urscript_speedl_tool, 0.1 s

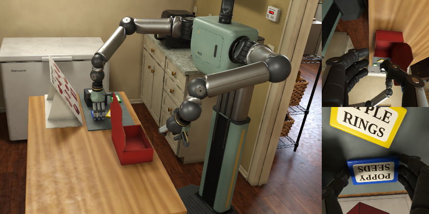R -279 936 1719, 1 100 -2, 31 -2 -95, 90, tips 0 -57 145, 23 51 147, 0 51 147, -23 51 147. L 97 705 1178, -21 77 60, -95 0 -32, 25, tips 0 22 145, 23 -21 147, 0 -20 147, -23 -21 146. Base. Camera 1821, 4 45 89, 100 -9 0

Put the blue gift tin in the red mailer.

speedl(in_tool([-0.002, -0.005, -0.002, 0.00, 0.00, 0.00]), a=5) # right
rq_move(101) # right
set_thumb([0.000, -0.014, -0.002]) # right
set_index([0.000, 0.010, 0.000]) # right
set_middle([0.000, 0.010, 0.000]) # right
set_ring([0.000, 0.010, 0.000]) # right
speedl(in_tool([0.000, 0.000, 0.000, 0.00, 0.00, 0.00]), a=5) # left
rq_move(203) # left
set_thumb([0.000, 0.000, 0.000]) # left
set_index([0.000, 0.000, 0.000]) # left
set_middle([0.000, 0.000, 0.000]) # left
set_ring([0.000, 0.000, 0.000]) # left
set_base([0.000, 0.000, 0.00])
